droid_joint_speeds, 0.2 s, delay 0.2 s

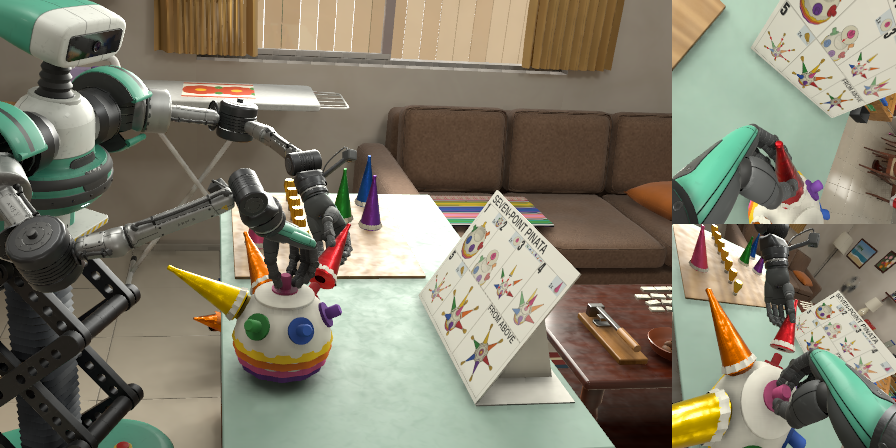R joints 75 38 -51 80 85 -78 -29, 596 -141 187, 0 0 -100, 46 89 0, 14, tips 14 32 124, 21 62 125, 4 61 125, -12 57 121, -28 59 109. L joints 87 42 -84 90 79 -42 139, 646 37 182, 32 -92 -24, -45 -37 82, 25, tips 15 -25 124, 21 -63 125, 4 -68 125, -12 -59 121, -28 -61 109. Torso joints 239. Base. Camera 977 -1318 801, -22 90 -37, 96 27 7

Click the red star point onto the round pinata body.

[0.00, 0.00, 0.00, 0.00, 0.00, 0.00, 0.00, 0.99, 0.000, 0.000, 0.000, 0.000, 0.000, 0.000, 0.000, 0.000, 0.000, 0.000, 0.000, 0.000, 0.000, 0.000, 0.000, 0.00, -0.05, 0.03, -0.12, 0.19, -0.06, -0.24, 0.89, 0.000, 0.000, 0.000, 0.000, 0.000, 0.000, 0.000, 0.000, 0.000, 0.000, 0.000, 0.000, 0.000, 0.000, 0.000, 0.000, 0.000, 0.000, 0.00]
